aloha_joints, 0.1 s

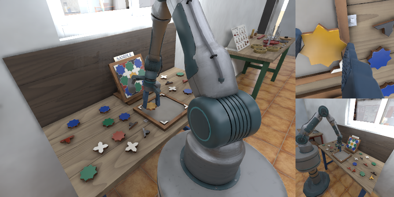R joints 4 38 116 26 28 -24, 515 12 78, 1 20 -98, 6 98 20, 65. Torso joints 245. Base. Camera -172 272 611, 78 -31 -55, -40 -92 -4
[0.078, 0.671, 2.029, 0.445, 0.481, -0.416, 0.72, 0.245, 0.000, 0.000, 0.000]

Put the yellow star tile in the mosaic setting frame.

[0.176, 0.693, 1.996, 0.409, 0.508, -0.483, 0.61, 0.245, 0.000, 0.000, 0.000]
